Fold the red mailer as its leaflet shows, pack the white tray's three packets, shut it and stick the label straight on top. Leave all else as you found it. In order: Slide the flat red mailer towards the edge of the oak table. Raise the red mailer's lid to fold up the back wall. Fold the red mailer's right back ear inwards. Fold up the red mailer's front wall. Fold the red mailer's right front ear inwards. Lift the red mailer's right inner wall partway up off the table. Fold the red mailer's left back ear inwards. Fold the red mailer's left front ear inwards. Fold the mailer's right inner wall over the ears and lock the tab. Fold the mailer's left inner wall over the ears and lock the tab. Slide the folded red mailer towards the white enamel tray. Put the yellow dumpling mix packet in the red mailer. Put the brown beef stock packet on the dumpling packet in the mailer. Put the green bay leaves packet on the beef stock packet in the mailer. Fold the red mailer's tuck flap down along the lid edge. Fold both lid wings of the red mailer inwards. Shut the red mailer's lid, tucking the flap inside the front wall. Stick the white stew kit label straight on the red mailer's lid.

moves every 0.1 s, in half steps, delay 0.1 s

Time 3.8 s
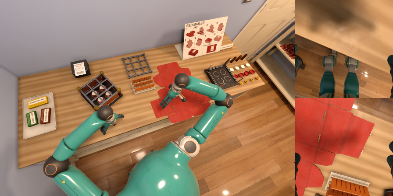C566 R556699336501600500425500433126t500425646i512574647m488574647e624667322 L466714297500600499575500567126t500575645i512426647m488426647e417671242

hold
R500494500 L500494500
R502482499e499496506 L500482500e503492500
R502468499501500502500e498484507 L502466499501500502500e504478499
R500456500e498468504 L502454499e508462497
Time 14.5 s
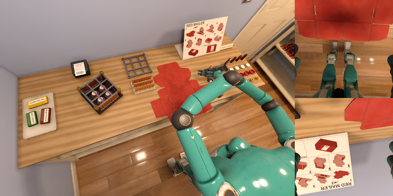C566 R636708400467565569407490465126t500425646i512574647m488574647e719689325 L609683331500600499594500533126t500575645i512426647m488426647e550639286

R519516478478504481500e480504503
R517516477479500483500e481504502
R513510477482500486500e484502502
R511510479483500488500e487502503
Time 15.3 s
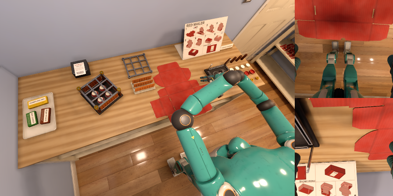C566 R643714390483586548406499467126t500425646i512574647m488574647e712691326 L609683331500600499594500533126t500575645i512426647m488426647e550638285

Re497500500
hold
hold
hold
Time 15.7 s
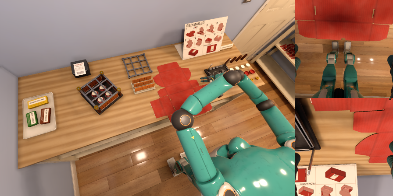C566 R643714389484586547406500467126t500425646i512574647m488574647e711691326 L609683331500600499594500533126t500575645i512426647m488426647e550638285

hold
hold
R500510500t500507500i500493500m500493500 L480508503504496472500t500492500i500508500m500508500
R500520500t500512500i500488500m500488500 L460516508506492442500t500488500i500512500m500512500
R496518498t500511500i500489500m500489500 L447522510506490432500t500489500i500511500m500511500
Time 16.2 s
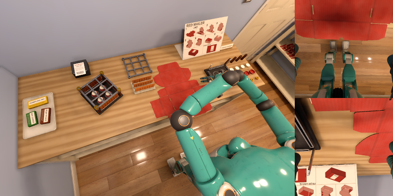C566 R644716389483586547406500467123t500429646i512569647m488569647e712692325 L607684331514599501593486535122t500570646i512431647m488431647e539645280

Rt500509499i500490499m500490499 L450522508506490432500t500491500i500511500m500511500
Rt500507500i500489500m500489500 L455522507506488432500t500493500i500511500m500511500
R503500500498500501500t500506500i500489500m500489500 L456524508506484432500t500494500i500511500m500511500
Rt500506500i500488500m500488500 L454524510507484434500t500494500i500511500m500511500
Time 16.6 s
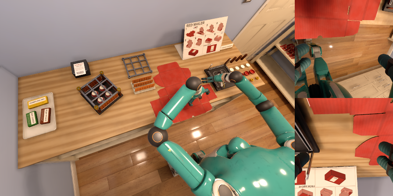C566 R643717389484586547406500467099t500440646i512557647m488557647e712692325 L598687333556582507574446540099t500559646i512444647m488444647e525660269

Rt500507500i500489500m500489500 L454526510507482434500t500494500i500511500m500511500
Rt500507500i500489500m500489500 L456526508506480435500t500493500i500511500m500511500
Rt500508500i500488500m500488500 L458528507504478436500t500492500i500504500m500504500
Rt500509500i500488500m500488500 L459526506503474438500t500491500i500505500m500505500
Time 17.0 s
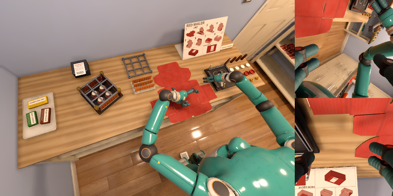C566 R643717389483587547406499467075t500449646i512541647m488541647e712692325 L588692336589539523526415545075t500551646i512458647m488458647e517687250

Rt500509500i500488500m500488500 L458528507501470439500t500491500
Rt500509500i500488500m500488500 L459528509499466440500t500501500i500501500m500501500
Rt500510500i500487500m500487500 L460528508496464442500t500493499i500509499m500509499
Rt500512500i500487500m500487500 L462524506493460445500t500497500i500501500m500501500
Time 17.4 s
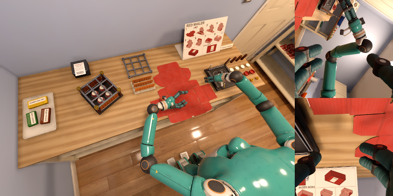C566 R643717389483587547406499467050t500460646i512527647m488527647e712692325 L579697339589496545474415545066t500544646i512461647m488461647e523708236

Rt500512500i500493500m500493500 L463524508488456448500t500496500
Rt500513500i500494500m500494500 L464522505484454452500t500498500
Rt500513500 L464520505477452457500i500499500m500499500
Rt500504499i500496499m500496499 L463520508471452462500
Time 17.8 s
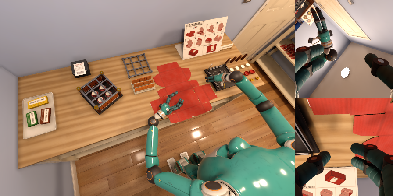C566 R643717389483587547406499467027t500473646i512518647m488518647e712692325 L570701341567474570435434538060t500540646i512463647m488463647e530720225

Rt500513495i500488496m500488496 L463518511466454465500
Rt500503499i500498499m500498499 L463516511461454469500
Rt500511497i500494498m500494498 L460514510457454470500
Rt500498502i500505502m500505502 L457514513454458472500
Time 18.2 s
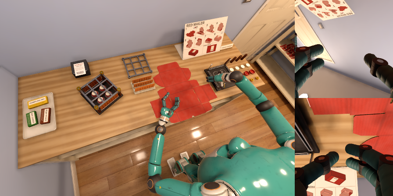C566 R643717389483587547406500467007t500485643i512510645m488510645e712692325 L561705343531483593410464524059t500539646i512462647m488462647e529720215

Rt500501500i500499500m500499500 L454516512449460476500e428402540
Rt500497502i500505501m500505501 L454516512446460478500e444404555
Ri500503501m500503501 L457516513443462478500e459410564
L455514514441466479500
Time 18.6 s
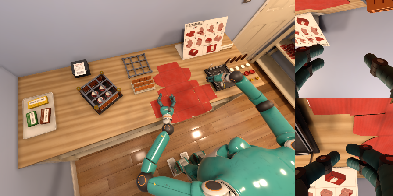C566 R643717389483587547406500467010t500485645i512512646m488512646e712692325 L550710346498522597401489501059t500539646i512462647m488462647e512696226

L455516514441468479500
Ri500501500m500501500 L454514515440470481500
L457514516437472480500
L459514516437474480500
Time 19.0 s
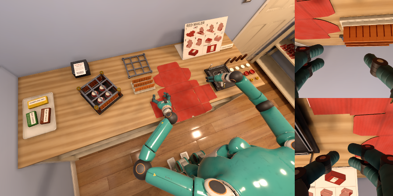C566 R643717389483587547406500467013t500485645i512514647m488514647e712692325 L541714349485559580402498482059t500539646i512462647m488462647e511684238

L463516514441476479500
L480508507465486487500
L496502501
L500502497497498500500
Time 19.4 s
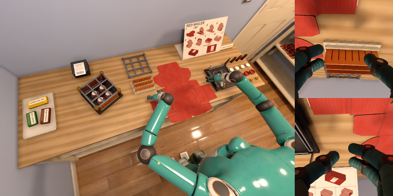C566 R643717389483587547406500467013t500485645i512515646m488515646e712692325 L534717351484586548406500467059t500539646i512462647m488462647e516676253

hold
L500500503500500500500
hold
L500500500
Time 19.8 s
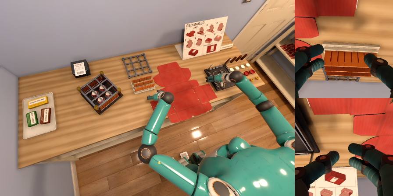C566 R643717389483587547406500467013t500485645i512515646m488515646e712692325 L534717351483587547406500467059t500539646i512462647m488462647e516676254

R501504502 L500504500
R503530510 L496530508
R506558521 L493556518
R508570527 L493568523
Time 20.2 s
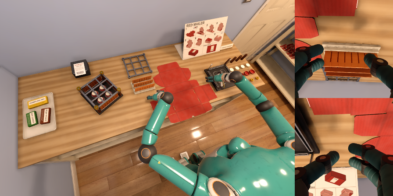C566 R643719390483587547406499467013t500485645i512515646m488515646e712693325 L534720351483587547406500467059t500539646i512462647m488462647e516677254

R506566528502498499500 L493566523
R507566525 L495564519
R506564521 L494562515
R503548513 L496548511
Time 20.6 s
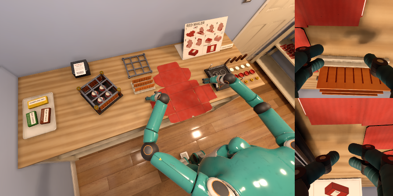C566 R645735396483587547406500466013t500485645i512515646m488515646e711698322 L532735356483587547406500467059t500539646i512462647m488462647e520684257

R501532502 L500532503
R505516486 L505516486
R511512472 L508514471
R515512466499502498500 L510514467498500501500
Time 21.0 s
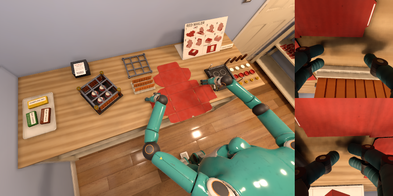C566 R645741396482586548406500466012t500485645i512513645m488515646e712701320 L532741356484586548406501467059t500539646i512463646m488462647e521687255

R518512464i500503502 L511512469498502501500i500499501
R521510459499504498500 L513512467497504502500i500498501
R522510453i500504503 L513512465
R520512454498504497500i500505503 L515512466495504504500
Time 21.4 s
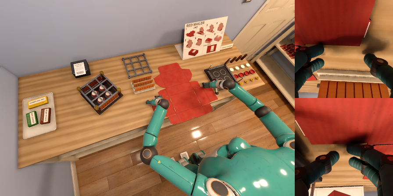C566 R649741388483586548405499468012t500485645i512512645m488515646e719704317 L535741350485586549405502468059t500539646i512463646m488462647e518688250

R516512462i500506503 L511512472i500497501
R512512476i500506503 L507512482496504501500
Ri500507503 L502512489
Ri500507504 L502512493
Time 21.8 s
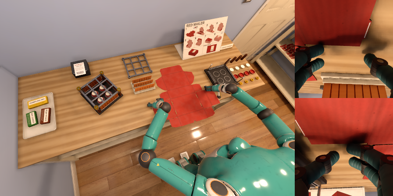C566 R651741382484586549405500469012t500485645i512512645m488515646e722705315 L537741347486586549405502469059t500539646i512463646m488462647e517688248

Ri500508504
L502508493i500497502
L510486487
Ri500509503 L524464479497500502500
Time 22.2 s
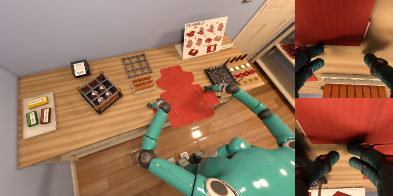C566 R651741382484586549405500469012t500485645i512512646m488515646e722705315 L538740345486587548405501469059t500539646i512462647m488462647e516688247

Ri500509504 L551462471497498500500i500499500
R500510497498500501500t500495500i500514503m500504500 L575482460493496498500i500501499
R492490506496502511500t500487500i500525502m500513500 L586498454493494498500i500502499
R482468516494506525500t500480500i500537500m500520500 L589502455495494496500
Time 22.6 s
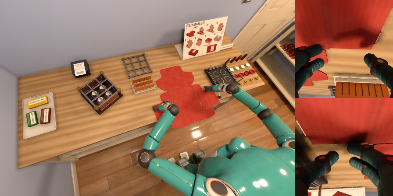C566 R651741382483586548405498470017t500482645i512515647m488516646e722705315 L550735338485588545405501467060t500539646i512461647m488462647e516687248

R477464525495508536500t500482500i500526498m500519500 L586502454494494495500
R475482524493508540500i500507498 L588504453492494493500
R475494524493508543500i500495499 L589506455494496495500
R474492522494508545500 L587506456494496495500
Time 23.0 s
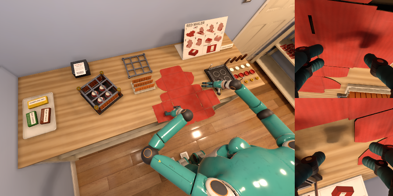C566 R645735388460579545409467477060t500462645i512542646m488537646e721707313 L571735326487590541407503463059t500539646i512462647m488462647e522693254

R474494522494508545500t500499500 L586506454492494493500
R473494523494508545500 L588506453491494494500
R474496522493510543500 L589506455494494495500e544512542
R474496522493510543500 L584508458494494495500e535486549
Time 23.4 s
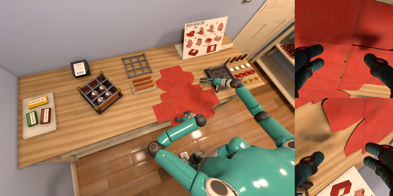C566 R638732393438564545424437485059t500462645i512538646m488537646e719712310 L591736315489593536409505458059t500539646i512462647m488462647e531698261

R473496523494508545500 L561524468e524484535
R468498524493508543500 L535542480496498498500e517506512
R461498528495508536500 L516552491
R459502529496506528500 L504552495
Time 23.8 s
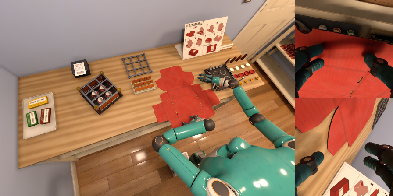C566 R632731398425546547445417493059t500461645i512538646m488537646e714716308 L600742310489594533410505456059t500539646i512462647m488462647e535696266

R473502518 L499532498
hold
R500502500500500500500 L500502500
hold
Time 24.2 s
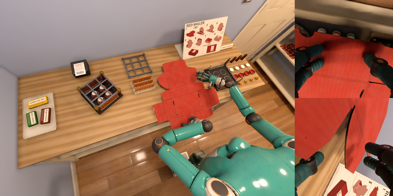C566 R627730401421540548452412494059t500461645i512538646m488537646e708717309 L600747310489594533410505456059t500539646i512462647m488463647e536700264

hold
hold
hold
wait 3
R476502505
